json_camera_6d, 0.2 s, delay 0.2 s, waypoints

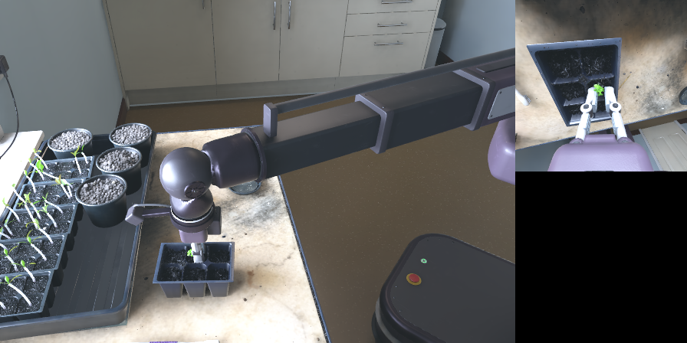R -100 140 723, -1 70 71, -2 -71 70, 10. Camera 1407, 0 -79 -61
{"arm": {"position": [-0.100, 0.140, 0.723], "rotation": [-1.000, 0.010, -0.020, -0.021, -0.713, 0.701], "gripper": 0.010}}

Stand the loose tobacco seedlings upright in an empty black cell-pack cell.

{"arm": {"position": [-0.100, 0.084, 0.681], "rotation": [-1.000, 0.010, -0.020, -0.021, -0.713, 0.701], "gripper": 0.011}}
